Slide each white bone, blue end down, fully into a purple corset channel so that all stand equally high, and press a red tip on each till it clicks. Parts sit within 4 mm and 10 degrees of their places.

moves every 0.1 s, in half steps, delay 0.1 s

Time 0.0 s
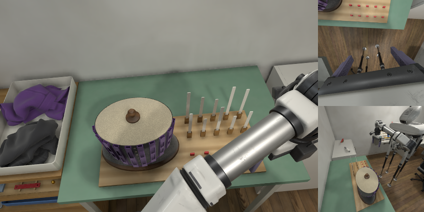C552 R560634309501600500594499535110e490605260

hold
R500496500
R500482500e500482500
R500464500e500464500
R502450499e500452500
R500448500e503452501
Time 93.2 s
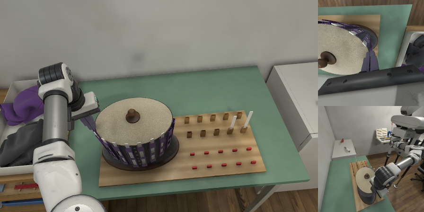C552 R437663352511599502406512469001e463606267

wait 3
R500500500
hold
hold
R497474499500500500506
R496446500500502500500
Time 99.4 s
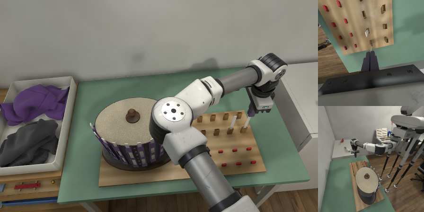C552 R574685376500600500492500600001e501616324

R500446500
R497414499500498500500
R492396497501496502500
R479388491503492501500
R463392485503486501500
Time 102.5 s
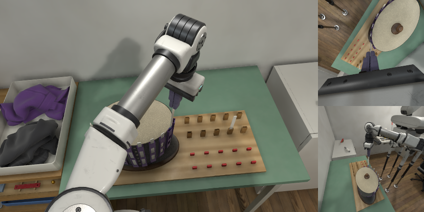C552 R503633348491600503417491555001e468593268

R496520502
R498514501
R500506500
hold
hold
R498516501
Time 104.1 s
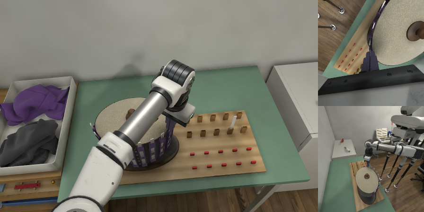C552 R500662349491600503417491555001e463607268

hold
R502504499
hold
R502504499500500500515
R502502499
R502500499
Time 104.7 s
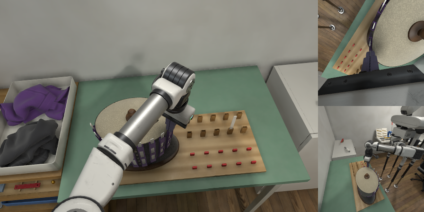C552 R500663349490599504417490555001e463608268

R502498499
hold
hold
hold
hold
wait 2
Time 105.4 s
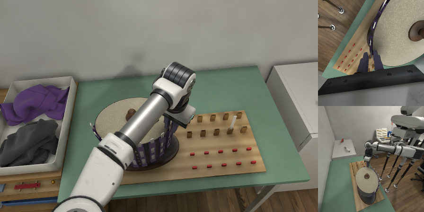C552 R500663349491600503417490555016e463607268

R502478499499500498506
R509456501499502498500
R533452512498512501500
R560466525497524499500
R581488533497534497500
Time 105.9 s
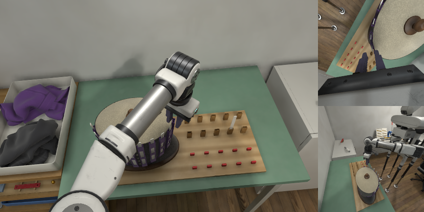C552 R505656351492600503420491560022e464604270

R584506536497536497500
R586518536497538497500
R587524537498538496500
R587526537498538496500
R584528536498538496500
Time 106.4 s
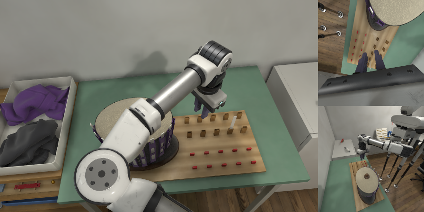C552 R527658361495600503444495582022e471605288

R584528536498538496500
R586530536497538497500
R586532536497538497500
R584534536498536496500
R577544533499534498500
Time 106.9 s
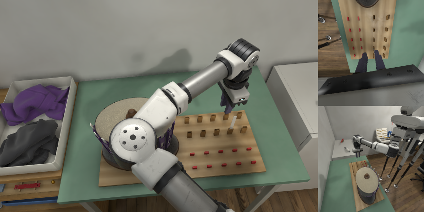C552 R549666370499600501475499597022e482610307

R566552529499530498500
R542554517499518498500
R518546506499508498500e507536512
R503530501e499524503
R500516500
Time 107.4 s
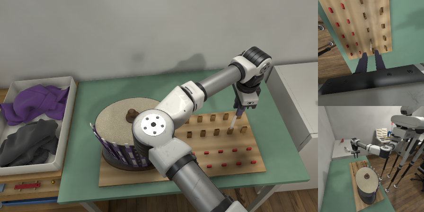C552 R560679375500600499492501600022e491618318

hold
hold
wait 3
R498514501
R497526499
R499536498
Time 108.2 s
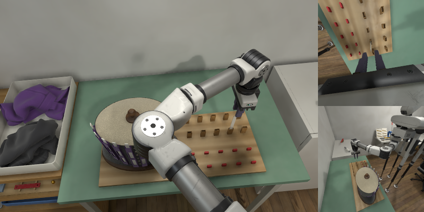C552 R560681375500600500492500600022e491620318

R499538498
R500534500
R500526500
hold
hold
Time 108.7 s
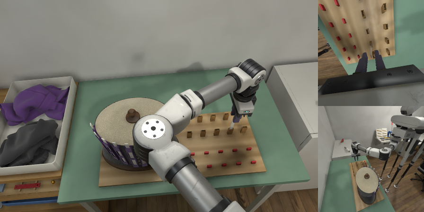C552 R560689375500600500492500600022e491624318

R500500500
R500500500500500500478
R500502500
hold
hold
hold
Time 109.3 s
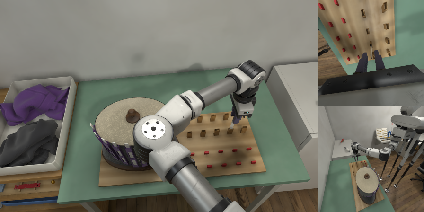C552 R560690375500600500492500600013e491624318

hold
hold
hold
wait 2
R500476500
R498450501
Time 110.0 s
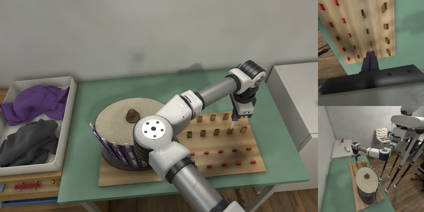C552 R560690375500600500492500600001e491624318

R496418500500498500500
R490402498500492500500
R475408491501480502500
R460426486502470504500
R450440484503464503500
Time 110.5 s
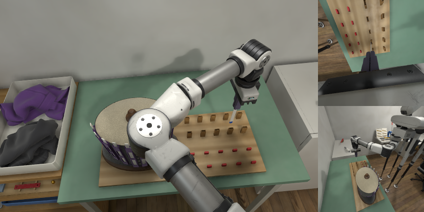C552 R556669374499600500483500598001e490614315

R449448482503462501500
R449450482501460502500
R451452481502462504500
R450452484502462504500
R449454482502462504500
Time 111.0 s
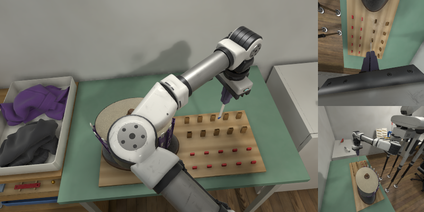C552 R543655369497600502451497587001e483605305

R448454485503462503500
R449458482503462503500
R449458482501462502500
R449462482501462502500
R450464484502462504500
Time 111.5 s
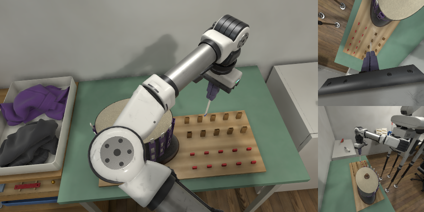C552 R530643364494600502424494565001e478597295

R450468484502462504500
R448470485502462504500
R448474485503462501500
R450480484503462501500e488490466
R452486483502464504500
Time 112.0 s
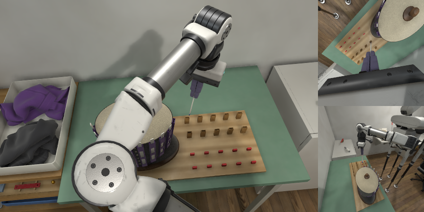C552 R517636360491600502407491536001e475591285

R460492486502470504500
R470498491501478502500
R483504496501488502500
R493508499
R497508499
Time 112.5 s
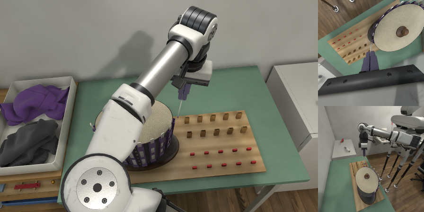C552 R509635357489599501402489516001e473590279

R500504500500500500500
R500500500
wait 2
R490504502499500498500
R482510503498500496500
R482518503
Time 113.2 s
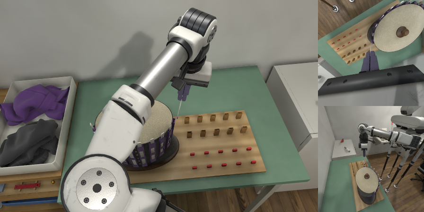C552 R508636357489599501402489516001e473590278

R490522502
R496524500
R498522501
R498512501
hold
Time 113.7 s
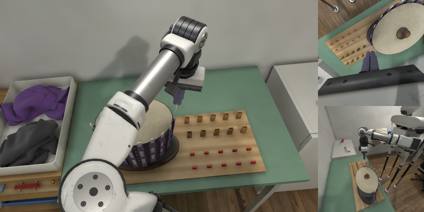C552 R506641358490600500402491516001e471593278

hold
hold
R497520499
R496542500
R494562500
R494572500
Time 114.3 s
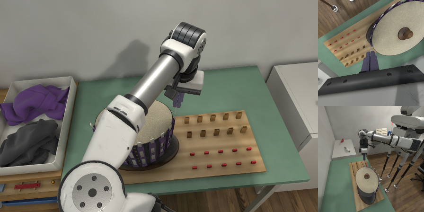C552 R505645358490600500402490516001e470595278

R493574499
R495568498501500497500
R497550499
R497530499
R499512498
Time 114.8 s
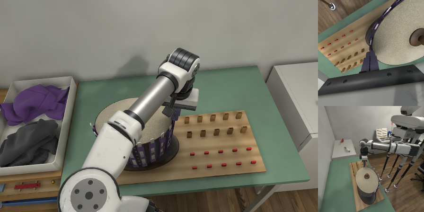C552 R503662358491600501402491515001e467603278

hold
R502504499
hold
R502504499497500499515
R502502499
R501500497
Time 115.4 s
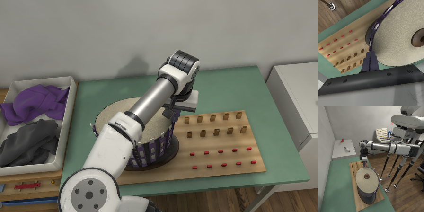C552 R503663358490600501402490516002e467603278

hold
hold
hold
hold
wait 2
R503476501500500500506
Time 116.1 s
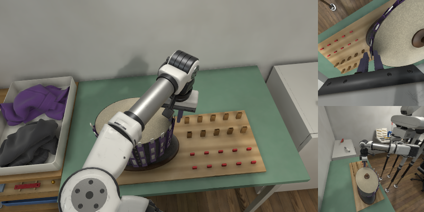C552 R503663358491600500402491516016e467603278

R511456500500502500500
R534452494500514500500
R559466486500526500500
R573490483499534498500
R577512483497536497500
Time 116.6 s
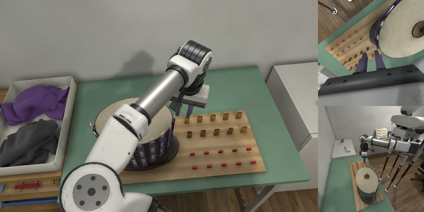C552 R512655356491600501404491527022e469599279

R577528483497538497500
R576536484497538497500
R573540483498538496500
R571542483498538496500
R571546483499538498500
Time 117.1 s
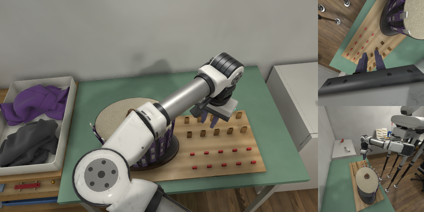C552 R531663352494600502419494558022e471603287

R569548484499538498500
R569550484498538496500
R568552482497538497500e519538546
R567554485497538497500
R567556485498538496500
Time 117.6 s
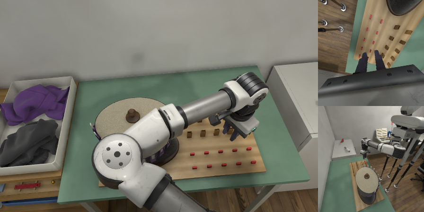C552 R550676348496600501443497582022e475610298

R567554485498538496500
R568554482499538498500
R567554483499538498500
R566556486498538496500
R562562487498536496500
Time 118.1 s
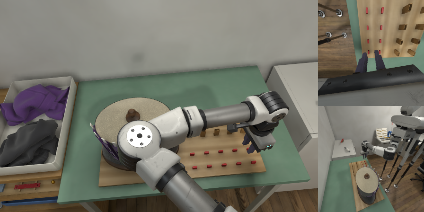C552 R567690344499600501474499597022e484618310

R553570487499530498500
R533564491499518498500
R514550496
R500530500
R498514501500500500500
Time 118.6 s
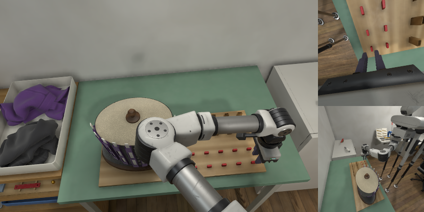C552 R576706342500600500492500600022e491627318

R500506500
hold
hold
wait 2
R501510502
R502522504
